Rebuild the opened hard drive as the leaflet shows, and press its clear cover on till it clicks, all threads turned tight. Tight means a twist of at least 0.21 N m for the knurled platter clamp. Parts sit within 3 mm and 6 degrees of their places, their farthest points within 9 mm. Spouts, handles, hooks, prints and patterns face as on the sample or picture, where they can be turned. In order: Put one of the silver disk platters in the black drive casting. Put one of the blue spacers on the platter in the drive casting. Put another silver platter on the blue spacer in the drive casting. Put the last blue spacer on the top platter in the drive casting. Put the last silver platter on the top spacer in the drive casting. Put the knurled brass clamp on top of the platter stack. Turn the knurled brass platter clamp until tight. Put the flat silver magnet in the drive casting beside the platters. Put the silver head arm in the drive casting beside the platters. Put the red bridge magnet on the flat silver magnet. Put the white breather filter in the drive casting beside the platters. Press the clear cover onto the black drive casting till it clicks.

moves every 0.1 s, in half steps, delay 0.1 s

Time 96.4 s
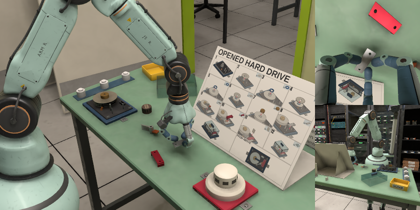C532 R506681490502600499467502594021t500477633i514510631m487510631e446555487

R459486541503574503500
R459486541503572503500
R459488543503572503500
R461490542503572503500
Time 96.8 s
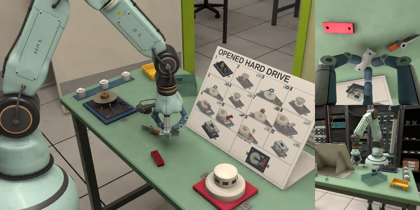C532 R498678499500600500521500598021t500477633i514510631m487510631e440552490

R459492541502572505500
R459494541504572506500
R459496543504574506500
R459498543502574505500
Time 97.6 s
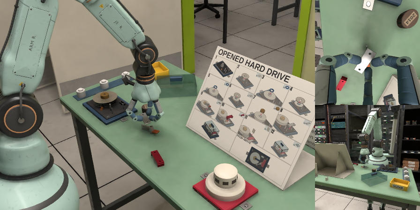C532 R480676517496600506596502527021t500477633i514510631m487510631e429548493

R459498543503574508500
R459498541501572507500
R459500541501572507500
R459500543503572508500
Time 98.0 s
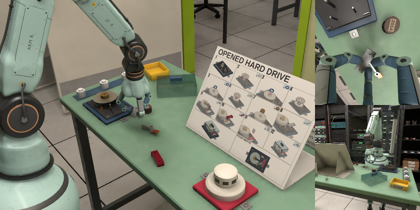C532 R471676527496599509596507473021t500477633i514510631m487510631e425547494

R459500543503572508500
R459500543503568508500
R456500544502548505500
R456502544501526503500
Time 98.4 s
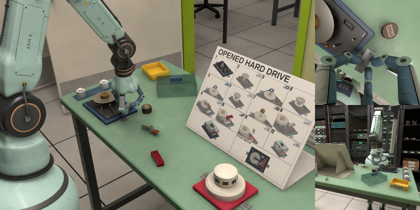C532 R462676536496599513569512428021t500477633i514510631m487510631e422546495

R464508534501512503500
R479512521
R491508509
hold
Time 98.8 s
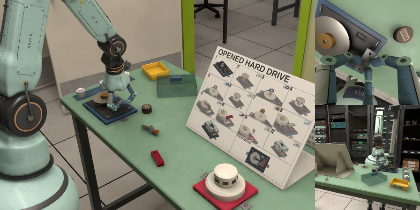C532 R454677544497599514559513420021t500477633i514510631m487510631e420546497

hold
hold
R500502500500498500500
R497504501
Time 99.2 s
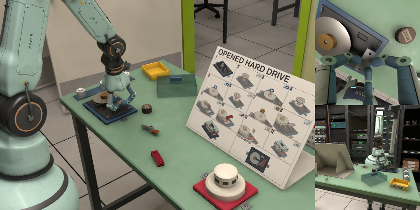C532 R454678544496599514559514420021t500477633i514510631m487510631e420546497

R497504501
R500506500
R502506501
R500506500
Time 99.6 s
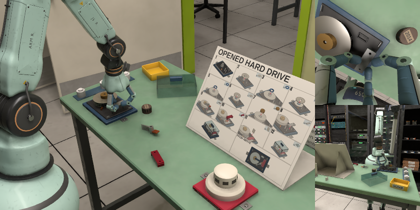C532 R454679544496599514560513421021t500477633i514510631m487510631e421547498

R500504500
hold
hold
hold
R500504500
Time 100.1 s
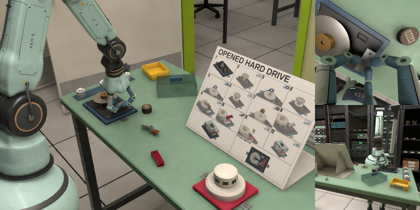C532 R454680544496599514560514421021t500477633i514510631m487510631e421547499

R500510500
R500514500501500503500
R500512500503500503500
R501510498503500503500
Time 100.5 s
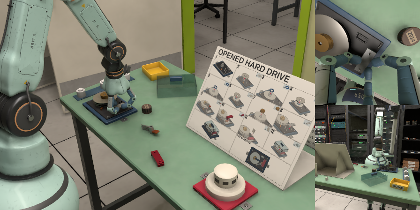C532 R454681544496599514560514421021t500477633i514510631m487510631e423548500

R501512498504500502500
R500512500504500502500
R500512500504500502500
R500512500
